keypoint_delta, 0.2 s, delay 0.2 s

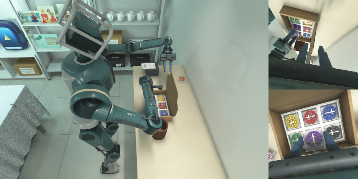R 141 880 711, 36 93 0, 3 -1 -100, 57. L 249 753 893, 2 75 -66, 100 -1 2, 30. Base. Camera 960, 0 73 68, 100 0 0

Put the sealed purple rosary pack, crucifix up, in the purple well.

R504536499500500493500501509 L500500500 B500500500
